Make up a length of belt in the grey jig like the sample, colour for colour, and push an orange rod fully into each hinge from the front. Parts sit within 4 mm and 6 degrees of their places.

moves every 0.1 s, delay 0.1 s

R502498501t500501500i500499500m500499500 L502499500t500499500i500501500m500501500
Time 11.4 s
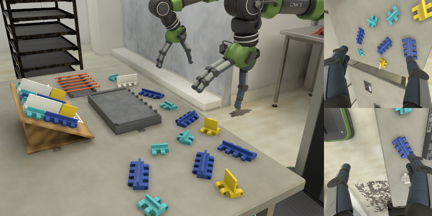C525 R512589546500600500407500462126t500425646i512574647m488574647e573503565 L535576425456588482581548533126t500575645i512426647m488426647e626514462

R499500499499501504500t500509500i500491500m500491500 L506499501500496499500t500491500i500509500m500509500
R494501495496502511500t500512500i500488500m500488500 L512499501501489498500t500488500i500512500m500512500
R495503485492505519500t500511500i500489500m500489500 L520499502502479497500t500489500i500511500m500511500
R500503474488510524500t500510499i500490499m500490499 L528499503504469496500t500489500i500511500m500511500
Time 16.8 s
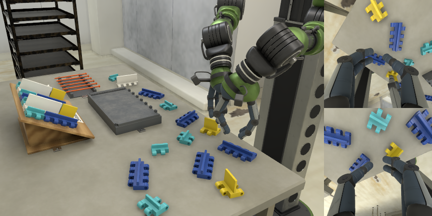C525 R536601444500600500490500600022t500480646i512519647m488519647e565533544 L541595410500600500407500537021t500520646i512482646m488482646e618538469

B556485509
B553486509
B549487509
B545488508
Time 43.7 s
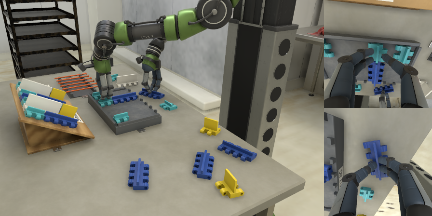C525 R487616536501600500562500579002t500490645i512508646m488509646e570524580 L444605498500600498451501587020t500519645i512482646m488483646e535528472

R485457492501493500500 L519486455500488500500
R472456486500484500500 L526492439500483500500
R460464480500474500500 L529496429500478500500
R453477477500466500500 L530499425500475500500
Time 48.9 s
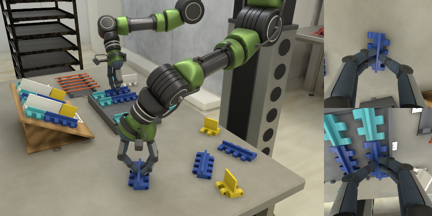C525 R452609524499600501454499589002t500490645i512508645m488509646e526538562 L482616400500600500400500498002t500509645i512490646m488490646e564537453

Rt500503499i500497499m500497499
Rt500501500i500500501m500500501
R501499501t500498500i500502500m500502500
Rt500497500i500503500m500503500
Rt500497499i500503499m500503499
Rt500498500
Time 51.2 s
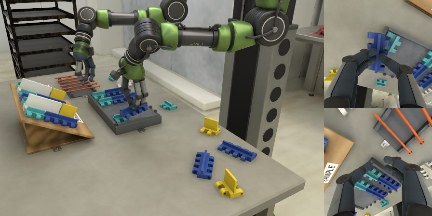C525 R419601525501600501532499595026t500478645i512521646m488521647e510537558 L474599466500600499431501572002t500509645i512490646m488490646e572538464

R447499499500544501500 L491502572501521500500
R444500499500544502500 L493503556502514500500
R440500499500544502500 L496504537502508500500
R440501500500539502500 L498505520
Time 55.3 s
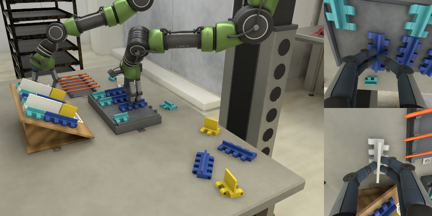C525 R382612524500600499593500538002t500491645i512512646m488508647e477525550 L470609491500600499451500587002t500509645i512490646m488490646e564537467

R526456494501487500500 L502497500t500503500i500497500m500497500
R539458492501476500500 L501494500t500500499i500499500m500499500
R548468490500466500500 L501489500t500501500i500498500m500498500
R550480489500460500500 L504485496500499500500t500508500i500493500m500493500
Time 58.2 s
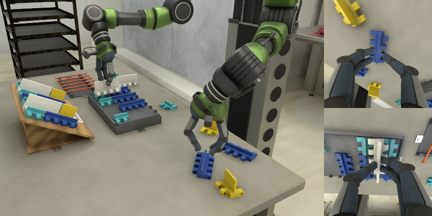C525 R446598510500600500438500578002t500491645i512512646m488508647e514538557 L526608411500600500403500525022t500520646i512481646m488481646e587537479

R500500501
L500500501
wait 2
L501499501
L501499501
hold
R501500501 L501501501
R502503501501501501500 L501509500
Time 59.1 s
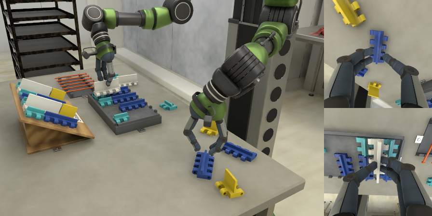C525 R445598510500600500438500578002t500491645i512512646m488508647e514538557 L525608411500600500403500525022t500520646i512481646m488481646e587537479

R503507501503502502500 L502518499t500496500i500504500m500504500
R503509500503502502500 L502524498t500495500i500505500
R502510500 L501524498t500495500m500504500
R501510500 L501517499t500495500i500505500m500504500
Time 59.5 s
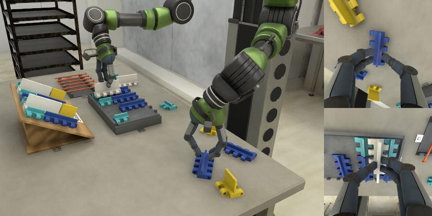C525 R446600510499600502439497579002t500491645i512512646m488508647e515538557 L526612411500600500403500525016t500517646i512484647m488484646e586537478

R501510500 Lt500495500i500505500m500504500
R501509501 Lt500495500i500505500m500504500
R501509501 Lt500495500i500505500m500505500
R501509501 Lt500495500i500505500m500505500
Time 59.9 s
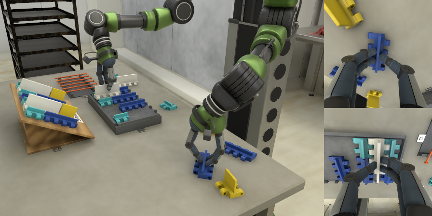C525 R446602510498600503440497580001t500491645i512511646m488508646e515538557 L526616410500600500403500525006t500511645i512489647m488488646e586537477

R500508501 Lt500500499i500500499m500505500
Lt500497498i500503498m500501499
Lt500493497i500505498m500503498
Lt500490496i500507497m500505497
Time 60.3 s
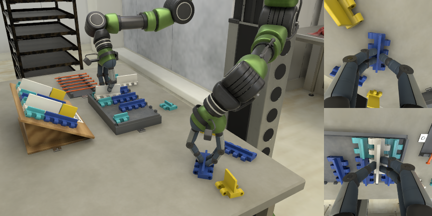C525 R446604510498600503440496580002t500491645i512511646m488508646e515538557 L526616410500600500403500525004t500511645i512490647m488491647e586537477

hold
Lm500506498
hold
hold
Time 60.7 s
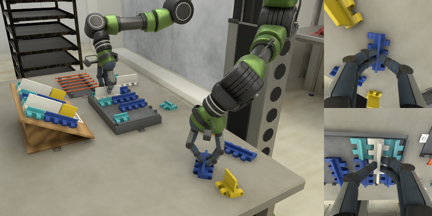C525 R446605510498600503440497580002t500491645i512512646m488508646e515538557 L526616410500600500403500525002t500509645i512490646m488490646e586538477

R501500500
R501501500t500505498i500495498m500495498
R501500500t500502499i500498499m500498499
Rt500499500i500501500m500501500
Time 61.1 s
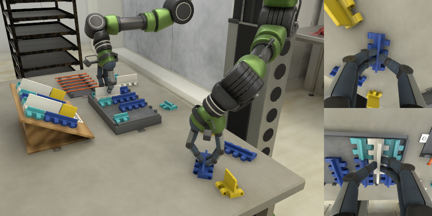C525 R446605510498600503440497580002t500491645i512512646m488508646e515538557 L526616410500600500403500525002t500509645i512490646m488490646e586537477

Rt500498500i500502500m500502500
Rt500497500i500503500m500503500
Rt500497500i500504500m500504500
Rt500496500i500502500m500504500
Ri500499500
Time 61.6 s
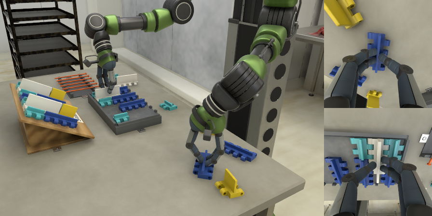C525 R446605510498600503440497580008t500488645i512515646m488512646e515538557 L526616410500600500403500525002t500509645i512490646m488490646e586537477

Rt500497500i500499500m500503500
R501497500
R501495500t500497500i500502500m500503500 L501499502
R501490500m500502500 L500487503
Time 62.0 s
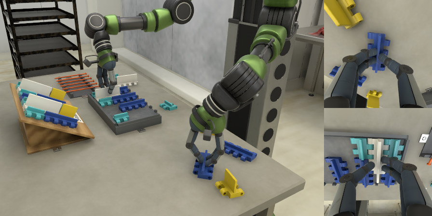C525 R446605510498600503440497580014t500484645i512515646m488515646e515538557 L526616410500600500403500525002t500509645i512490646m488490646e586537477

R502484501t500496500i500505500m500504500 L497473506500501500500
R507477501500498501500t500495500i500506500m500505500 L488458518500504500500t500493497m500507497
R516473500500494501500 L477453534500509500500
R535476499499482502500 L466462551500516500500
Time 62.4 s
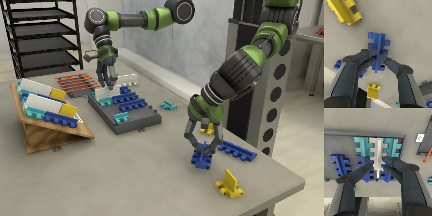C525 R447599510498600503439496579024t500479645i512520646m488520646e515538557 L523608413500600500404500527002t500509645i512490646m488490646e587537479

R550482497498470504500 L458475562500522500500
R557490495496462507500 L453488568500526501500
R555495493493458510500 L451495570501529501500
R552498491491457511500 L450499571501531501500
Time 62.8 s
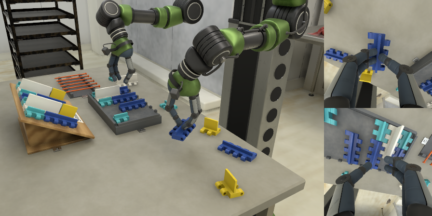C525 R462594508491600499417494555027t500478645i512522646m488521647e525539562 L510599433500600499413501550002t500509645i512490646m488490646e593537477

R551499490490457511500 L449500572501531500500
R553500490491457510500 L450500572501530500500
R557502491492457509500 L450500571501528500500
R565509495495460505500 L455501565501523501500
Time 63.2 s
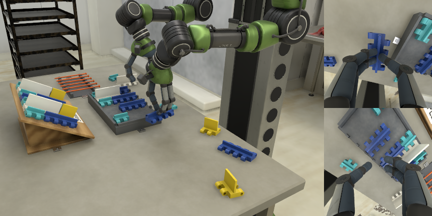C525 R479594504483597482402485511027t500478645i512522646m488521647e536537570 L493599456501600499435501576002t500509645i512490646m488490646e589538469

R569517499500465500500 L462502556501517501500
R560527505507477495500 L474504539
R546533510512488493500 L484505524
R527530510511496494500 L493505511
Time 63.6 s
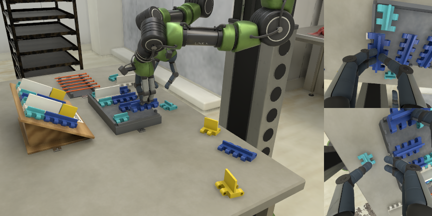C525 R499600504490597478404485475027t500478645i512522646m488521647e539535581 L482600473500600499450501587002t500509645i512490646m488490646e577538465

R514522506508499496500 L497504504
R505513503 L500502501501501500500
hold
R501503501 L501500500
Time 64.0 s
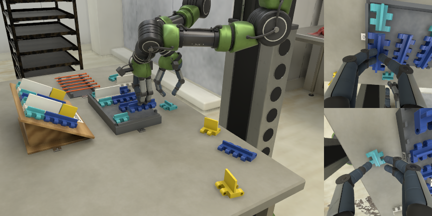C525 R504607506495599487404492472027t500478645i512522646m488521647e536536580 L480602475500600500451500587002t500509645i512490646m488490646e575538465

hold
hold
hold
R500506498502498500500 L501503500500499500500
R499512496504496499500t500503499i500498499m500497499 L500507500
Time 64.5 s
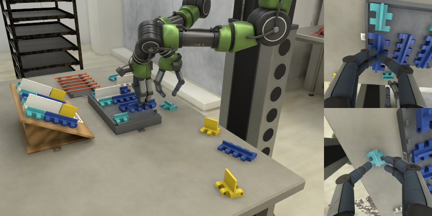C525 R504607506495599487404492472027t500478645i512522646m488521647e536536580 L480602475500600500451500587002t500509645i512490646m488490646e574538465

R499518495506495498500t500499500i500501500m500499500 L500509500
R499519495507494498500t500503500i500498500m500498500 L500509500
R500518499508496498500t500502501i500498501m500498501 L500508500
R502515503508498498500t500504500i500496500m500496500 L500507500
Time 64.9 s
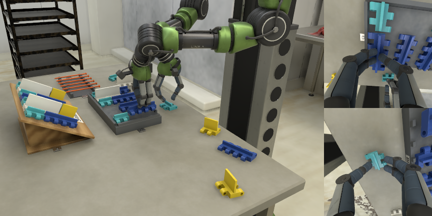C525 R504612505497600492406495467025t500478645i512521646m488520646e532537575 L480604475500600500450500587002t500509645i512490646m488490646e574538465

R502510505506499498500t500504500i500496500m500495500 L500507500
Rt500505500i500495500m500495500 L501507500
Rt500505500i500496500m500495500 L501507500
Rt500505500i500496500m500496500 L500506500
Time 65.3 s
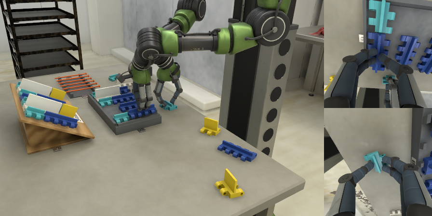C525 R504616506500600500406500465015t500483645i512517646m488515646e530538571 L480607475500600500450500587002t500509645i512490646m488490646e573538465

Rt500501500i500496500m500501500
Ri500496500
Rt500499500i500496501
Ri500497501
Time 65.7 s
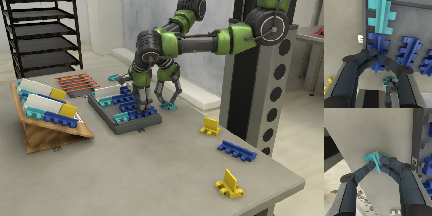C525 R504616506500600500407500464010t500485646i512512646m488513646e530538571 L479609474500600500450500587002t500509645i512490646m488490646e573538465

Ri500496501
R502501501i500495500
Ri500495500
Rt500504499i500499500m500499500
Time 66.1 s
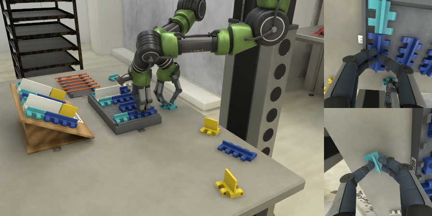C525 R504616506500600500407500464010t500484646i512508647m488515646e530538571 L479609474500600500450500587002t500509645i512490646m488490646e573538465

Rt500507497i500497498m500497499 Lt500497499i500503499m500504498
Rt500510496i500495497m500494498 L501499500t500499500i500501500m500501500
Rt500509496 Lt500502500i500498500m500498500
Lt500503500i500497500m500497500
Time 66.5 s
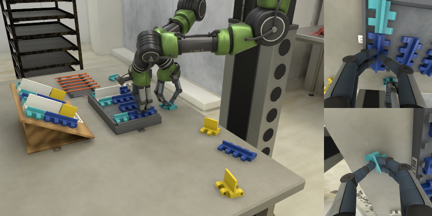C525 R504616506500600500407500464005t500487645i512506645m488512645e530538571 L480609474500600500450500587003t500510645i512490647m488490646e573538465

Lt500504500i500496500m500496500
Lt500503500i500497500
hold
hold
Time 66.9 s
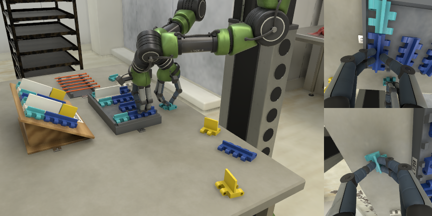C525 R504616506500600500407500464005t500487645i512506645m488512645e530538571 L479609474500600500450500587010t500514645i512486647m488486646e573538465

L501498501t500502500i500499500
L501497501m500499500
L501494501t500503500i500498500m500498500
L501490500t500503500i500498500m500498500
R500495498497500501500 L503486497500499500500t500504500i500496500m500496500
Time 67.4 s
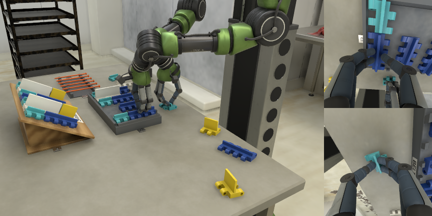C525 R504616506500600500407500465005t500487645i512506645m488512645e530538571 L480608475500600500450500587014t500516645i512485647m488485647e573538465

R498487493492500503500 L507482490500497500500
R490475486487503505500t500505498i500497499m500498499 L516483478500492500500
R480463480485509506500i500496499m500497499 L528487461500485500500
R471459479489518504500 L538492447500479500500
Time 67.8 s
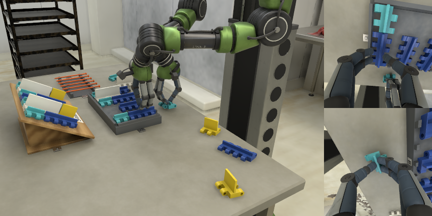C525 R503613504498600493406495465003t500489644i512506645m488512645e531537574 L481603472500600500448500585021t500520645i512481647m488481647e576538465

R465465482496528500500 L543496438500473500500
R465475486503536495500 L545499435499469500500
R467485491508539492500t500505499i500495498 L545500434499466500500
R470491494509541491500 L546500434499464500500
